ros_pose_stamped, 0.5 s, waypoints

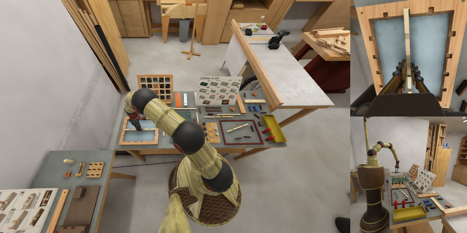R 536 400 900, -12 2 -99, 97 -20 -12, 11. Base. Camera 45 184 1884, 48 -11 -87, -22 -98 1
pose: {position: {x: 0.5359, y: 0.4003, z: 0.8997}, orientation: {x: -0.773, y: -0.632, z: 0.041, w: 0.047}}
gripper: {position: 0.0112}
base: {forward: 0.0000, left: 0.0000, turn_left: 0.000}

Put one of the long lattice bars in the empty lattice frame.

pose: {position: {x: 0.5372, y: 0.4002, z: 0.8941}, orientation: {x: -0.774, y: -0.633, z: 0.017, w: 0.021}}
gripper: {position: 0.0005}
base: {forward: 0.0003, left: 0.0000, turn_left: 0.000}
